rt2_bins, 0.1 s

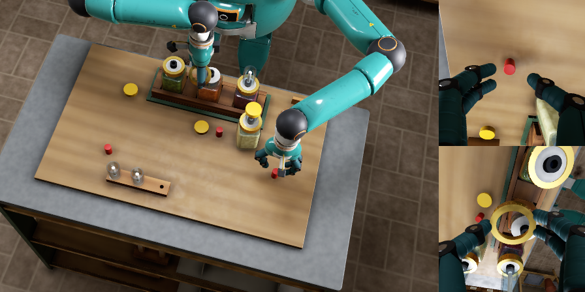R 407 -4 186, 0 0 -100, -95 -31 0, 51, tips 0 -34 145, 12 33 146, -12 34 147. L 563 253 80, 0 0 -100, 8 -100 0, 40, tips 0 29 145, 12 -28 147, -12 -28 146. Base. Camera 1229 186 1479, -44 -6 -90, -25 97 6

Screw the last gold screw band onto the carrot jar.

0 123 132 128 128 129 164 182 128 128 128 128 128 128 128 128 128 128 128 128 128 128 128 174 128 128 128 128 128 128 128 128 128 128 128 128
